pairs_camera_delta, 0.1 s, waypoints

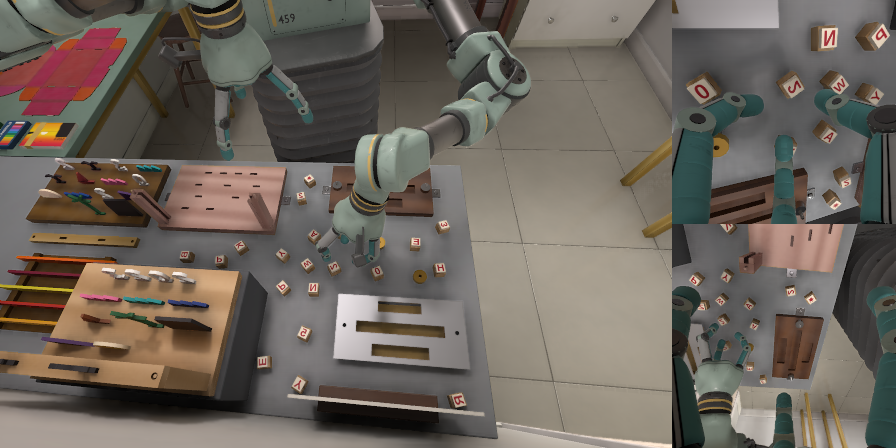R -129 -176 525, 7 49 87, 50 -78 39, 142, tips 0 -82 147, 71 41 147, -71 41 147. L 17 53 631, -22 59 78, -88 23 -41, 47, tips 0 38 147, 25 -14 147, -25 -14 147. Base. Camera 640, -7 -49 -87

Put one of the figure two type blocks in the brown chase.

R: position x=+0 y=+0 z=+0 rotation rx=+0.0 ry=+0.1 rz=+0.2 | L: position x=-16 y=+23 z=+9 rotation rx=-0.9 ry=-1.1 rz=-0.2 grip=-19 thumb thumb_x=+0 thumb_y=-10 thumb_z=-2 index index_x=-10 index_y=+6 index_z=-3 middle middle_x=+10 middle_y=+6 middle_z=-3 | base forward=+0 left=+0 turn_left=+0.0
